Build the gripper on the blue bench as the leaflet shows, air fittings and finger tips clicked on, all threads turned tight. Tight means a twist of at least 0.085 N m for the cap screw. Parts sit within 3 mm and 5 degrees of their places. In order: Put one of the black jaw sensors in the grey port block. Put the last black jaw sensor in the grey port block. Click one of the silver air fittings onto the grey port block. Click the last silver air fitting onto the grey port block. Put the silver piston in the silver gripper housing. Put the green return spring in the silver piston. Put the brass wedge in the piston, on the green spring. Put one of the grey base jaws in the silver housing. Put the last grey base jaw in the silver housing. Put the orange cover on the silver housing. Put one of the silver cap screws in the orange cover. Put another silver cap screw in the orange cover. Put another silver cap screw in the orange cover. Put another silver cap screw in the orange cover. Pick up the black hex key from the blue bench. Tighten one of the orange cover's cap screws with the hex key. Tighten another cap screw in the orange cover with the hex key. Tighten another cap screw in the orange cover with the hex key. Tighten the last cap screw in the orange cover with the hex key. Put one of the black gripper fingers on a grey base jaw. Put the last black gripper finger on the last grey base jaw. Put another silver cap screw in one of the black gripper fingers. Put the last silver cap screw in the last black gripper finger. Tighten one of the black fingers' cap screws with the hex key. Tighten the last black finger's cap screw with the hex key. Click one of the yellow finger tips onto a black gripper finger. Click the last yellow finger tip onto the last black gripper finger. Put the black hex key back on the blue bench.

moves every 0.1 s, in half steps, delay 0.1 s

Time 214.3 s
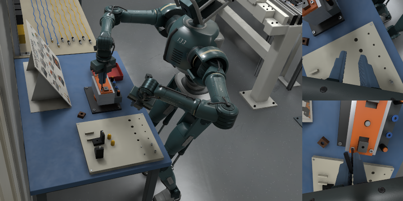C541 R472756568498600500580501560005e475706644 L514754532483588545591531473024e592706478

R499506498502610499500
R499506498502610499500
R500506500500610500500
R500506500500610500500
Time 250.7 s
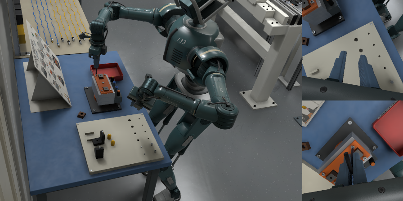C541 R462754597499600500510500600005e473713670 L513754532484588545591531473024e592706478

R500500500500386500500
R500500500500394500500
R500500500500432500500
hold
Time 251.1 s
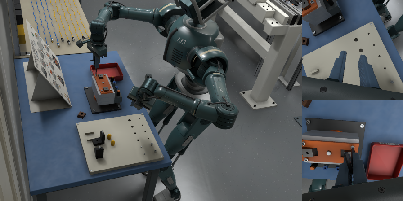C541 R461754597500600500432500573005e473713670 L513754532484588545591531473024e592706478

hold
hold
R500502500
R500508500
R500514500
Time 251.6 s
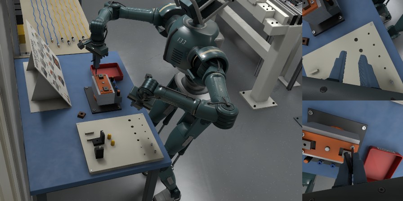C541 R461754597499600500425500566005e473713670 L513754532484588545591531473024e592706478

R500514500500506500500
R500508500500544500500
R500508500500588500500
R500506500500606500500
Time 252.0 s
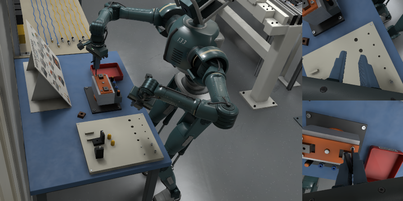C541 R461756597499600500435500576005e473714670 L514754532483588545591531473024e592706478

R500504500500610500500
R500504500500610500500
R500504500500610500500e499494498
R500504500500610500500
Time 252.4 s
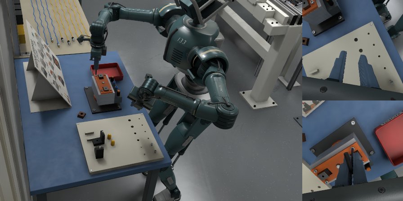C541 R461756597499600500510500599005e473714670 L514754532483588545591531473024e592706478

R500504500499608498500
R500504500499610498500
R500504500500610500500
R502504499500608500500
